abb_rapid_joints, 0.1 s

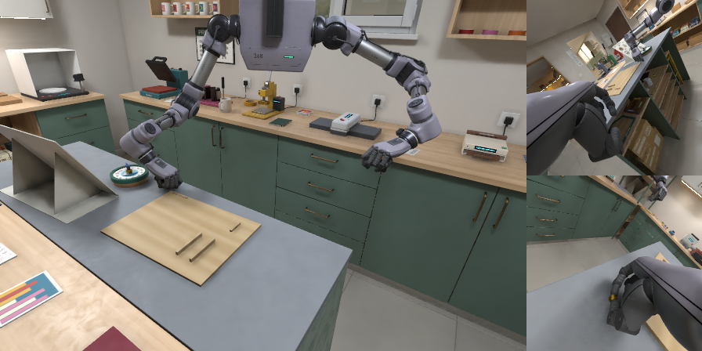R joints 7 26 83 63 -93 -92, 399 -352 879, 0 0 -100, 0 100 0, 0, tips 14 35 107, 22 56 109, 5 43 71, -11 40 63, -27 37 57. L joints -17 67 103 120 -53 -78, 379 381 1023, 14 -31 -94, -40 85 -34, 10, tips 15 -29 108, 22 -64 109, 5 -44 74, -11 -40 66, -27 -38 59. Torso joints 775. Base. Camera 1314 148 1453, -88 -13 -46, -16 99 2
T_ROB_R: MoveAbsJ [7.2,26.4,82.7,63.4,-92.6,-92.4], vmax, fine, tool0;
T_ROB_R: g_MoveTo 0.0;
T_ROB_R: Set_thumb [14.2,34.8,107.3];
T_ROB_R: Set_index [21.7,56.0,108.7];
T_ROB_R: Set_middle [5.0,43.4,70.8];
T_ROB_R: Set_ring [-11.4,40.0,62.9];
T_ROB_R: Set_little [-27.1,37.5,56.8];
T_ROB_L: MoveAbsJ [-17.3,66.7,103.4,120.3,-52.5,-78.4], vmax, fine, tool0;
T_ROB_L: g_MoveTo 9.8;
T_ROB_L: Set_thumb [15.2,-29.0,108.4];
T_ROB_L: Set_index [22.4,-63.8,109.4];
T_ROB_L: Set_middle [5.0,-43.8,73.8];
T_ROB_L: Set_ring [-11.3,-40.1,66.5];
T_ROB_L: Set_little [-27.0,-37.5,59.1];
Set_torso [774.6];
Set_base [0.0,0.0,0.0];

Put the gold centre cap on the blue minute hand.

T_ROB_R: MoveAbsJ [7.2,26.5,82.8,63.4,-92.6,-92.3], vmax, fine, tool0;
T_ROB_R: g_MoveTo 0.3;
T_ROB_R: Set_thumb [17.8,48.3,100.9];
T_ROB_R: Set_index [20.7,42.4,100.2];
T_ROB_R: Set_middle [5.0,43.4,68.4];
T_ROB_R: Set_ring [-11.4,40.3,60.6];
T_ROB_R: Set_little [-27.1,37.5,54.9];
T_ROB_L: g_MoveTo 9.9;
T_ROB_L: Set_thumb [15.2,-29.3,108.5];
T_ROB_L: Set_index [22.3,-63.1,109.3];
T_ROB_L: Set_middle [5.0,-43.8,73.7];
T_ROB_L: Set_ring [-11.3,-39.3,66.0];
T_ROB_L: Set_little [-27.0,-37.5,59.0];
Set_base [0.1,-0.1,0.0];
